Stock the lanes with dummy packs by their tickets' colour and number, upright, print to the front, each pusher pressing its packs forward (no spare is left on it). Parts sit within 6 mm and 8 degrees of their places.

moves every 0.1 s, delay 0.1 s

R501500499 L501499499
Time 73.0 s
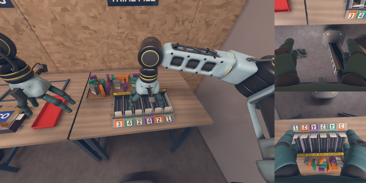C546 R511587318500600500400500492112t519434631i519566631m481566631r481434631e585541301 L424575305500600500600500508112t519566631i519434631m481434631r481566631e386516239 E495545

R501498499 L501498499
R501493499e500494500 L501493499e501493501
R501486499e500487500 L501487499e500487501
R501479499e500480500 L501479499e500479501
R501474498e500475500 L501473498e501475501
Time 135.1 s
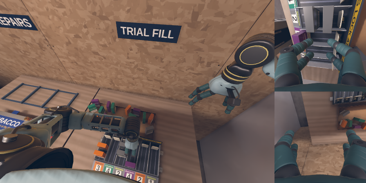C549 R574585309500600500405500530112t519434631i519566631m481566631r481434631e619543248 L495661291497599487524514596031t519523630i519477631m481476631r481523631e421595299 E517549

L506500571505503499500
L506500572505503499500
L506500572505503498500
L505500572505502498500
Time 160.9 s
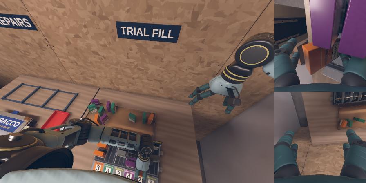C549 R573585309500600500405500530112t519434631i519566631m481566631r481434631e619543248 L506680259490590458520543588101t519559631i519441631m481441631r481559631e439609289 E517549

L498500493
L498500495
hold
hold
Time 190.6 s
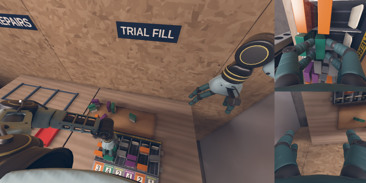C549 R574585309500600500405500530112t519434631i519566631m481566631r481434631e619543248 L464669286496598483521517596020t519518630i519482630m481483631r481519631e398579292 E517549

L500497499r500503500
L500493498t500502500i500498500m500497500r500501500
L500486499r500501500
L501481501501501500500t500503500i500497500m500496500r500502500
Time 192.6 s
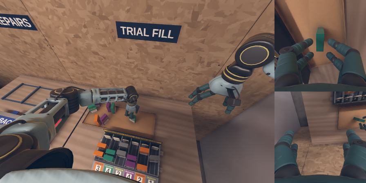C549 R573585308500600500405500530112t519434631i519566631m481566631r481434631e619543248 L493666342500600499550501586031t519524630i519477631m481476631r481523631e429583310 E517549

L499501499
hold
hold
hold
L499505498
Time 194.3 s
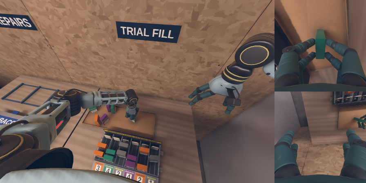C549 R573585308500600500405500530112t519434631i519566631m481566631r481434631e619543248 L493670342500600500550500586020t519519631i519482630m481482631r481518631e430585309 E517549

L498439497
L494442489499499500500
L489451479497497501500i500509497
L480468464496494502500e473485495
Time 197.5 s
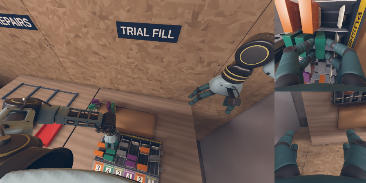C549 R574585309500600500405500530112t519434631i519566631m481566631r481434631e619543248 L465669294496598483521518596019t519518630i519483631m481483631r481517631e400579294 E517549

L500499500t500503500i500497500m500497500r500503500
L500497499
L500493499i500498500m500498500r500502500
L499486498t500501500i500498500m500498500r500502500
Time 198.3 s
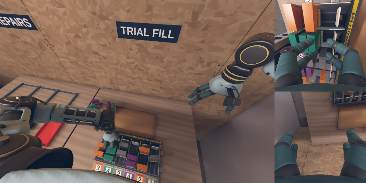C549 R574585309500600500405500530112t519434631i519566631m481566631r481434631e619543248 L465662296496599484527516595027t519521630i519478631m481478631r481522631e398576294 E517549

L493495536501520498500
L492499542502523497500
L492500544503524497500
L492500545503525497500
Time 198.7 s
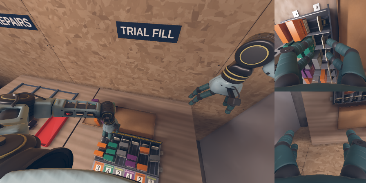C549 R574585309500600500405500530112t519434631i519566631m481566631r481434631e619543248 L463661309495599487550514586027t519521630i519478631m481478631r481522631e399574296 E517549

L492499545503525498500
L492500545503525498500
L492500545503525497500
L492500544503525497500e510496511
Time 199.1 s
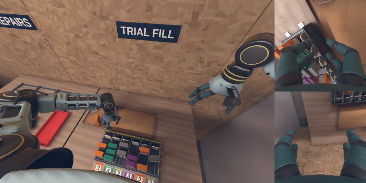C549 R574585309500600500405500530112t519434631i519566631m481566631r481434631e619543248 L460661323495599490570511570027t519521630i519478631m481478631r481522631e401574298 E517549

L492500545503525497500
L492500544503525497500
L492500545503525497500
L492499545503525497500
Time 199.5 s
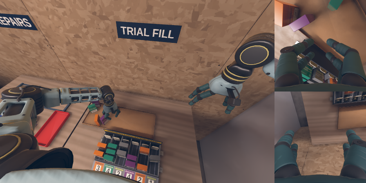C549 R574585309500600500405500530112t519434631i519566631m481566631r481434631e619543248 L458662339496600494588506547027t519521630i519478631m481478631r481522631e404573301 E517549

L492499544503525498500
L492500544503525498500
L493502543503524498500
L494506537503521498500
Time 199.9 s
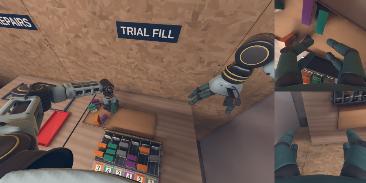C549 R574585309500600500405500530112t519434631i519566631m481566631r481434631e619543248 L455662354498600497598503520027t519521630i519478631m481478631r481522631e408573304 E517549

L495510529503517498500
L496511518502511498500
L498511509
L499507502501502500500
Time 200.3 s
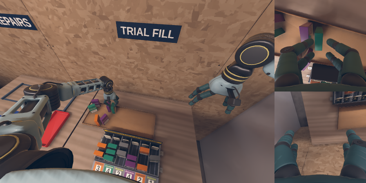C549 R573585308500600500405500530112t519434631i519566631m481566631r481434631e619543248 L453666365500600499600500501027t519521630i519478631m481478631r481522631e415576307 E517549

hold
hold
hold
hold
hold
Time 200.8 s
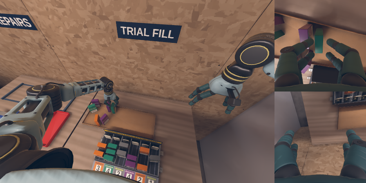C549 R573585308500600500405500530112t519434631i519566631m481566631r481434631e619543248 L453667365500600500600500500027t519521630i519478631m481478631r481522631e416576308 E517549

L500504498
L500508498500501500500
L501510498
L503509498
L504509498
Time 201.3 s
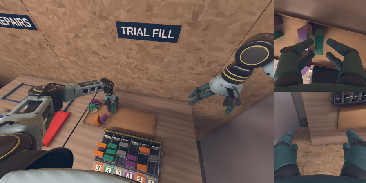C549 R573585308500600500405500530112t519434631i519566631m481566631r481434631e619543248 L453669365500600500600500500027t519521630i519478631m481478631r481522631e417577308 E517549

L504508498
L503507499
L502504499t500497500i500504500m500505500r500496500
L501502499
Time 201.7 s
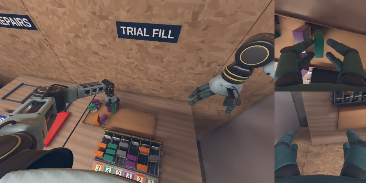C549 R573585308500600500405500530112t519434631i519566631m481566631r481434631e619543248 L454672365500600500600500499027t519521630i519478631m481478631r481522631e419579308 E517549

L498501499t500497500r500496500
Lt500499500i500502499m500503499r500497499
L498499499t500496499i500507498m500507498r500493498
L499496498t500494498i500510496m500511496r500489496
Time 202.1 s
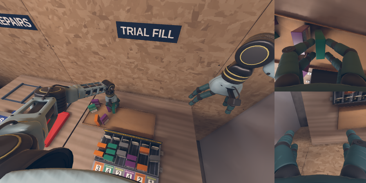C549 R573585308500600500405500530112t519434631i519566631m481566631r481434631e619543248 L454673365500600500600500499021t519519630i519482630m481482631r481518631e419580308 E517549

L500491498i500509497
L500479499
L500467499r500491497
L500452499
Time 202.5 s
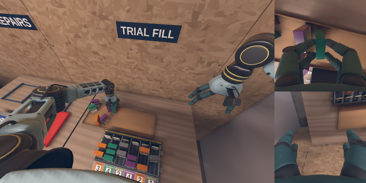C549 R573585308500600500405500530112t519434631i519566631m481566631r481434631e619543248 L454671364500600500600500499018t519517630i519483630m481483630r481517630e418578308 E517549

L500443497500499500500
L501442493500497500500
L502448488499494501500
L504462479498488501500
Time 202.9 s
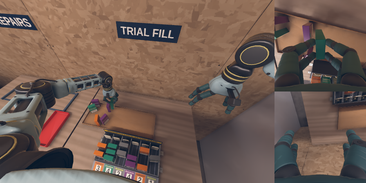C549 R573585308500600500405500530112t519434631i519566631m481566631r481434631e619543248 L454653364500600501600500501018t519517630i519483630m481484630r481517630e410571307 E517549

L506476472498483502500
L507489464497479502500
L508496461497477503500
L509500458497475503500
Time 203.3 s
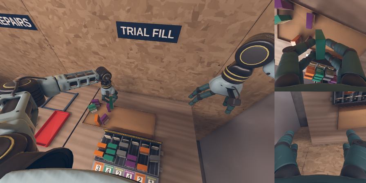C549 R573585309500600500405500530112t519434631i519566631m481566631r481434631e619543248 L456643356498600499598502517018t519517630i519483630m481484630r481517630e405567304 E517549

L509501458497475503500
L509501458497475503500
L508501458497475502500
L508501458497475502500
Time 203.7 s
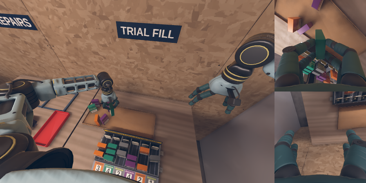C549 R574585309500600500405500530112t519434631i519566631m481566631r481434631e619543248 L459643343496600496589506545018t519517630i519483630m481484630r481517630e402567301 E517549

L508501458497475502500e495498496
L508501459497475503500
L509501459497475503500
L509501459497475503500
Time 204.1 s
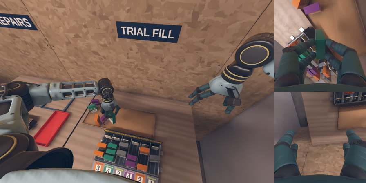C549 R574585309500600500405500530112t519434631i519566631m481566631r481434631e619543248 L462644329495600492572509568018t519517630i519483630m481484630r481517630e399566299 E517549

L508501459497475503500
L508501459498475503500
L508501459498475502500
L508500462498477502500
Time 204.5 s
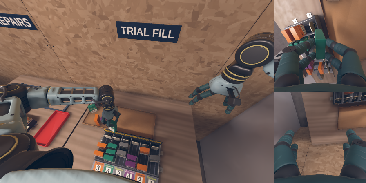C549 R574585309500600500405500530112t519434631i519566631m481566631r481434631e619543248 L465644313495599487546514588018t519517630i519483630m481484630r481517630e398567297 E517549

L507500466497480502500
L505500475498485502500
L503500483498490501500
L501500491499494500500
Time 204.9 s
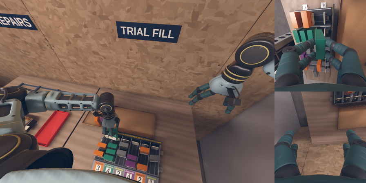C549 R574585309500600500405500530112t519434631i519566631m481566631r481434631e619543248 L467644304496599484526516595018t519517630i519483630m481484630r481517630e397568297 E517549

L501500495
L500500498
hold
hold
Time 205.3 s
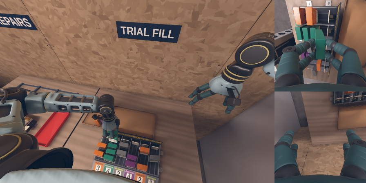C549 R574585309500600500405500530112t519434631i519566631m481566631r481434631e619543248 L467645301497598483521517596018t519517630i519483630m481484630r481517630e397569296 E517549

L500504499501500500500
L500510498503500500500
L500522498505500499500
L499532498505500499500
L499540499504501499500
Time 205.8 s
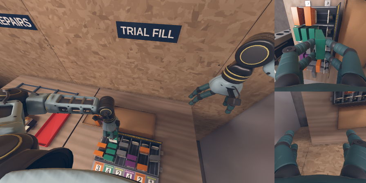C549 R574585309500600500405500530112t519434631i519566631m481566631r481434631e619543248 L467648301497599485521515597018t519517630i519483630m481484630r481517630e397570296 E517549

L499544498
L500541499502500499500
L500535499
L500523499
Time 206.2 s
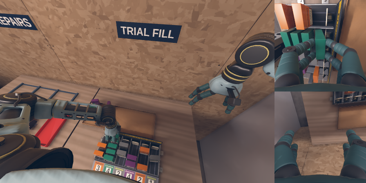C549 R574585309500600500405500530112t519434631i519566631m481566631r481434631e619543248 L467662301497599488522512597018t519517630i519483630m481484630r481517630e400575296 E517549

L500513499501500500500t500496499i500506499m500507498r500493498
L500506499t500499499i500502499m500502499r500498499
L500502500t500501500i500499500m500499500r500501500
Lt500503500i500497500m500497500r500503500
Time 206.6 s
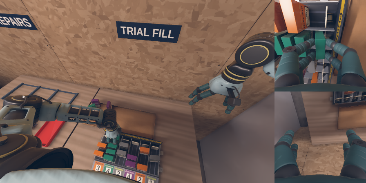C549 R574585309500600500405500530112t519434631i519566631m481566631r481434631e619543248 L467669301498599489522511597018t519517630i519483630m481483631r481517630e401578296 E517549

L500499500i500498500m500498500
L500496499
L500493498i500499500m500498500r500501500
L499486498t500501500i500498500m500497500r500502500e497491502
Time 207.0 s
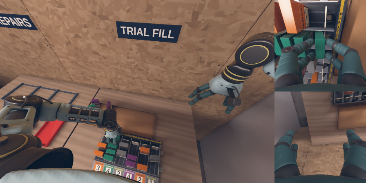C549 R574585309500600500405500530112t519434631i519566631m481566631r481434631e619543248 L467668302498599490522511597023t519520630i519480630m481481631r481520630e401578296 E517549

L498481498500498500500t500501501i500498501m500498500r500501501
L495480503500494500500t500501501r500501501
L492483508501490501500t500501501
L487490516501484501500
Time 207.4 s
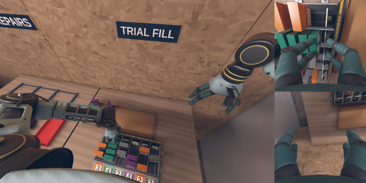C549 R574585309500600500405500530112t519434631i519566631m481566631r481434631e619543248 L466663302498599490519510598026t519521631i519479631m481478631r481521631e399575296 E517549

L483495522502480501500
L481499526502476501500
L481500527503475501500
L480501527502475501500
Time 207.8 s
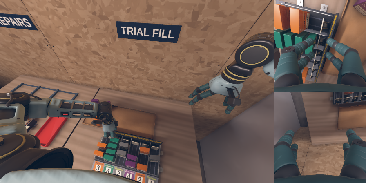C549 R574585309500600500405500530112t519434631i519566631m481566631r481434631e619543248 L462661309499600491498509600027t519522631i519478631m481478631r481522631e396572294 E517549

L481500527503475501500
L480500527503475501500
L481500527503475501500
L481501527503475501500
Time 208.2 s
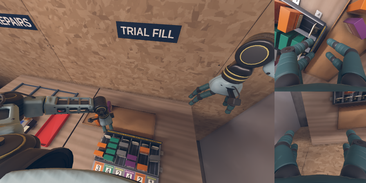C549 R574585309500600500405500530112t519434631i519566631m481566631r481434631e619543248 L454661319500600494465506594027t519522631i519478631m481478631r481522631e394569292 E517549

L481501527502475501500
L480500528503475501500
L480500527503475501500
L481500527503475501500
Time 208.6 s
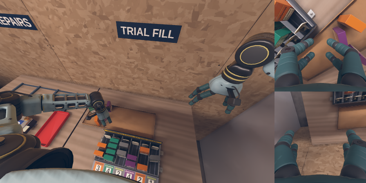C549 R574585309500600500405500530112t519434631i519566631m481566631r481434631e619543248 L449662328501600496442504582027t519522631i519478631m481478631r481522631e393569292 E517549

L482502525502476501500
L484506522502479501500
L487510518502484501500
L492512511502490501500
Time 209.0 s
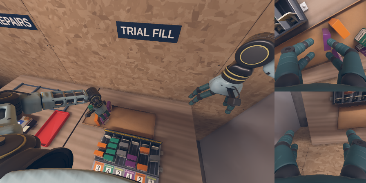C549 R574585309500600500405500530112t519434631i519566631m481566631r481434631e619543248 L442662337501600499422501562027t519522631i519478631m481478631r481522631e394569292 E517549

L496511506501494500500
L498507501
hold
hold
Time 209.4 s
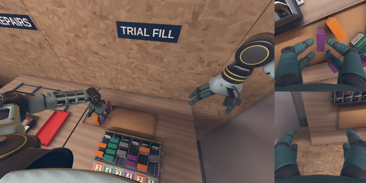C549 R574585309500600500405500530112t519434631i519566631m481566631r481434631e619543248 L440666340500600500416501554027t519522631i519478631m481478631r481522631e395571293 E517549

hold
hold
L502505500t500502500i500498500m500498500r500502500
L503510500500501501500
L503515500
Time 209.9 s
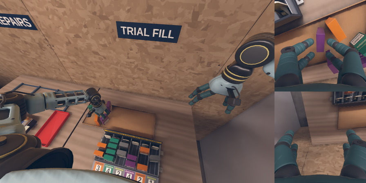C549 R574585309500600500405500530112t519434631i519566631m481566631r481434631e619543248 L440667341500600500416500554028t519522631i519478631m481478631r481522631e395571293 E517549

L502516499t500495500i500505500m500504500r500494500
L500512499501500500500t500495500r500494500
L499507499t500495500
L498502500t500499500m500501500
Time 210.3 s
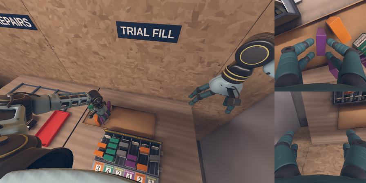C549 R574585309500600500405500530112t519434631i519566631m481566631r481434631e619543248 L441672341500600500416500555023t519519631i519481631m481480631r481519631e397574294 E517549

L499499500t500496499i500507498m500506499r500493498
L500496499t500493498i500511496m500511497r500488496
L500491499i500511496
L500480499t500493498e495489500
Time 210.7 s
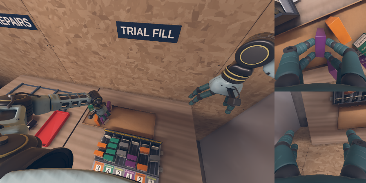C549 R574585309500600500405500530112t519434631i519566631m481566631r481434631e619543248 L440673341500600500416500555018t519517631i519483631m481482631r481516631e397574294 E517549

L500467499
L501452499
L502443497499501500500
L506442493499503500500
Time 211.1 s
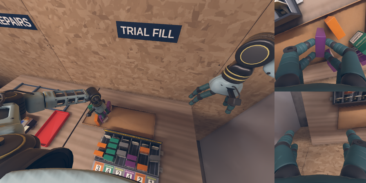C549 R574585309500600500405500530112t519434631i519566631m481566631r481434631e619543248 L440661341500600501416499555017t519517631i519483631m481482631r481516631e393567292 E517549

L511448488498507499500
L520463480498512499500
L528477473497517499500
L535490466496521499500
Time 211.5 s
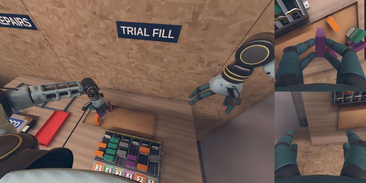C549 R574585309500600500405500530112t519434631i519566631m481566631r481434631e619543248 L443645338501600500420501560017t519517631i519483631m481482631r481516631e390563290 E517549

L539496463496523499500
L541500461496525498500
L542501460496525498500
L542501459496525498500e517511517
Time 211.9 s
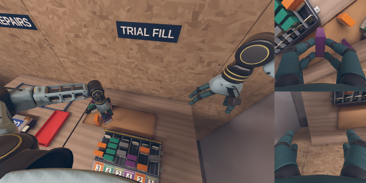C549 R574585309500600500405500530112t519434631i519566631m481566631r481434631e619543248 L456643326501600496438504578017t519517631i519483631m481482631r481516631e392565292 E517549

L541501459496525499500
L541500460496525499500
L541501461496525498500
L542501461496525498500
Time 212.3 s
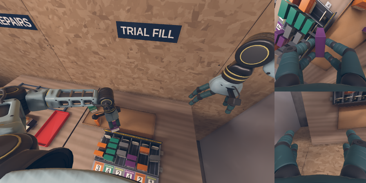C549 R574585309500600500405500530112t519434631i519566631m481566631r481434631e619543248 L470644313500600491464508593017t519517631i519483631m481482631r481516631e398569297 E517549

L541501460496525498500
L541501460496525498500
L540501460496524498500
L537501464497522498500
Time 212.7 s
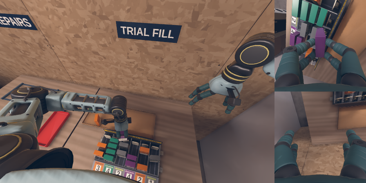C549 R574585309500600500405500530112t519434631i519566631m481566631r481434631e619543248 L484644300499599487493513599017t519517631i519483631m481482631r481516631e409576304 E517549

L533500468497520498500
L525500475498515499500
L517500483498510499500
L508500490
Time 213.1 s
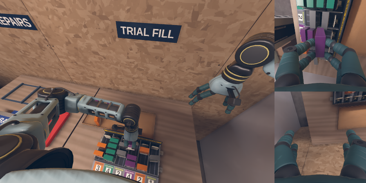C549 R573585309500600500405500530112t519434631i519566631m481566631r481434631e619543248 L496644288496599484518517597017t519517631i519483631m481482631r481516631e423582309 E517549

hold
hold
hold
hold
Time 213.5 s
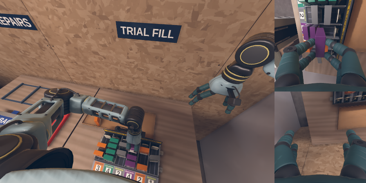C549 R573585309500600500405500530112t519434631i519566631m481566631r481434631e619543248 L497645286496598483521517596017t519517631i519483631m481482631r481516631e425582309 E517549

Lm500510496
L500502499
L500506499500501500500e502499501
L500516499
L501527500
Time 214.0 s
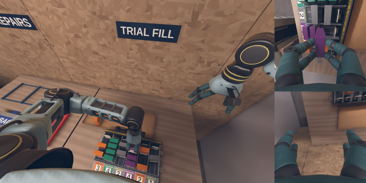C549 R573585309500600500405500530112t519434631i519566631m481566631r481434631e619543248 L497646286496598483521517596017t519517631i519483631m481483630r481516631e425583309 E517549

L501537499
L500543499
L500543499
L499539499
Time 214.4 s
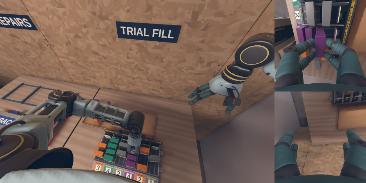C549 R573585309500600500405500530112t519434631i519566631m481566631r481434631e619543248 L498657286496598483522518596017t519517631i519483631m481483630r481516631e426586307 E517549

L500529500
L499519499
L499509500t500497499i500505499m500505499r500495498
L500504500t500501500i500501500m500501500r500501500
